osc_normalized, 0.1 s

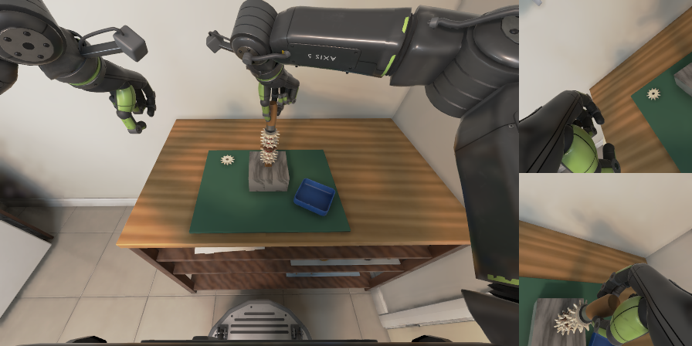R 553 -32 1072, 0 0 -100, 86 -51 0, 22, tips 16 29 124, 24 66 125, 6 65 124, -10 40 62, -21 40 57. L 451 239 1110, 0 1 -100, -100 0 0, 18, tips 17 -24 106, 17 -70 107, 6 -44 74, -10 -40 66, -22 -40 59. Base. Head 0 49. Camera 101 2 1349, 66 0 -75, 0 -100 0

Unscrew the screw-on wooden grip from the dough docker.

[0.000, 0.000, 0.000, -0.003, 0.001, 0.339, 0.85, 0.000, 0.000, 0.000, 0.000, 0.000, 0.000, 0.000, 0.000, 0.000, 0.001, -0.003, -0.010, -0.003, 0.002, -0.010, 0.000, 0.000, 0.000, 0.000, 0.000, 0.000, 0.62, 0.000, 0.000, 0.000, 0.000, 0.000, 0.000, 0.000, 0.000, 0.000, 0.000, 0.000, 0.000, 0.000, 0.000, 0.000, 0.000, 0.000, 0.000, 0.000, 0.000]
